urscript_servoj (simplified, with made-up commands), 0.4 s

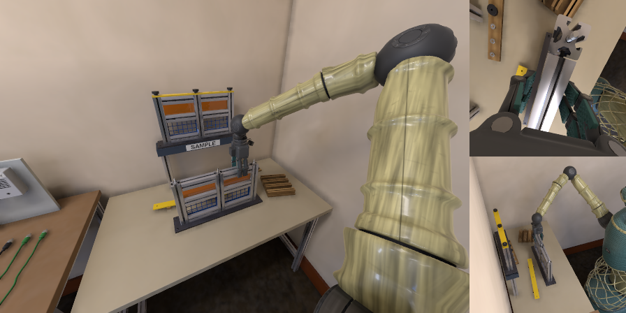R joints 154 42 13 111 127 59 -56, 663 -395 234, 0 0 -100, -99 12 0, 54. Torso joints 555. Base. Head -31 30. Camera 128 -47 679, 74 -44 -50, -51 -86 0
servoj([2.6955, 0.7321, 0.2238, 1.9399, 2.2181, 1.0332, -0.9715])
rq_move(132)
set_torso([0.555])
set_base([0.000, 0.000, 0.0000])
set_head([-0.5396, 0.5234])

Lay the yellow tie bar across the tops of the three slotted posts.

servoj([2.7117, 0.7085, 0.2599, 1.8952, 2.2684, 1.0941, -0.9924])
rq_move(123)
set_base([0.000, 0.000, 0.0003])
